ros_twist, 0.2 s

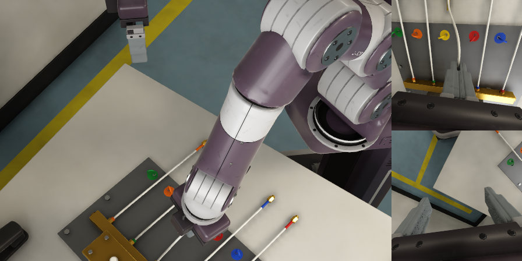R 413 -15 211, 0 0 -100, 0 100 0, 94. L 345 324 83, 12 -13 -98, -48 86 -17, 3. Base. Camera 375 698 1008, -5 -52 -85, -99 10 0

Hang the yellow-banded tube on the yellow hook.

right_twist: {linear: {x: 0.000, y: 0.000, z: 0.000}, angular: {x: 0.00, y: 0.00, z: 0.00}}
right_gripper: {position: 0.094}
left_twist: {linear: {x: 0.044, y: -0.032, z: 0.017}, angular: {x: 0.61, y: 0.36, z: -0.06}}
left_gripper: {position: 0.000}
cmd_vel: {linear: {x: 0.000, y: 0.000}, angular: {z: 0.00}}
